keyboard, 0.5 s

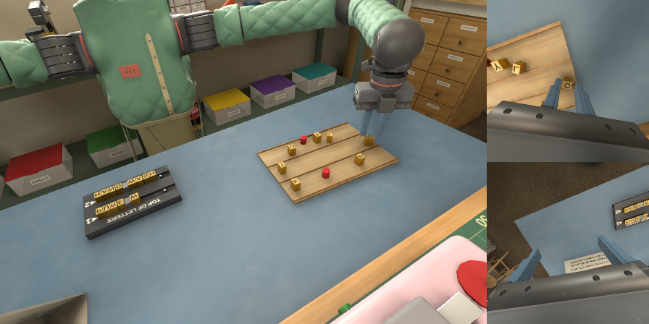R -590 168 296, 0 100 0, 93 0 36, 110. L 290 393 531, 0 100 1, 99 0 -13, 26. Camera 442, -6 66 75, 100 8 0

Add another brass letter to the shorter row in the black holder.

L> f17 x16
